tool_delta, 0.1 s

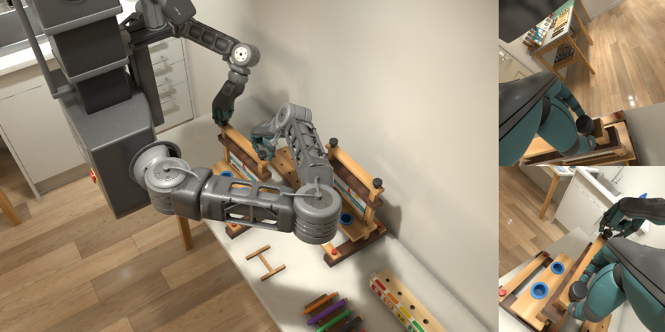R 6 1053 1023, 0 100 -1, -71 1 71, 20, tips 15 22 124, 15 72 126, 6 43 72, -10 40 65. L -116 1053 1183, 0 100 1, 62 -1 79, 19, tips 16 -23 124, 15 -70 125, 7 -43 68, -10 -41 60. Base. Camera 1366, -2 73 68, 100 3 0

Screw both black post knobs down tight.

R500501500499499447499t500500500i500500500m500500501r500500501 L501500500501499448501t500500500i500500500m499500505r500501505 B500500500
